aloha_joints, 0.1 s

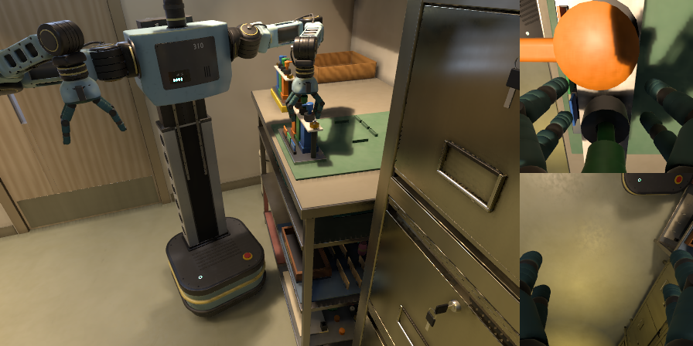R joints 94 94 -69 136 -72 107 134, 302 -329 1093, 0 0 -100, 0 100 0, 112, tips 19 -66 131, 19 66 131, -19 66 131, -19 -66 131. L joints 59 95 -60 139 -89 87 114, 316 317 985, 0 0 -100, 35 94 0, 68, tips 18 42 131, 19 -42 131, -19 -42 131, -19 42 131. Torso joints 719. Base. Camera 1177 -307 1402, -76 39 -52, 48 87 -6
[1.022, 1.653, -1.040, 2.424, -1.554, 1.525, 1.992, 0.61, 0.018, 0.042, 0.131, 0.019, -0.042, 0.131, -0.019, -0.042, 0.131, -0.019, 0.042, 0.131, 1.635, 1.645, -1.211, 2.374, -1.260, 1.865, 2.345, 1.00, 0.019, -0.066, 0.131, 0.019, 0.066, 0.131, -0.019, 0.066, 0.131, -0.019, -0.066, 0.131, 0.719, 0.000, 0.000, 0.000]

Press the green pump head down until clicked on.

[1.005, 1.648, -1.056, 2.424, -1.581, 1.503, 1.996, 0.61, 0.018, 0.042, 0.131, 0.019, -0.042, 0.131, -0.019, -0.042, 0.131, -0.019, 0.042, 0.131, 1.635, 1.645, -1.211, 2.373, -1.260, 1.865, 2.345, 1.00, 0.019, -0.066, 0.131, 0.019, 0.066, 0.131, -0.019, 0.066, 0.131, -0.019, -0.066, 0.131, 0.719, 0.000, 0.000, 0.000]
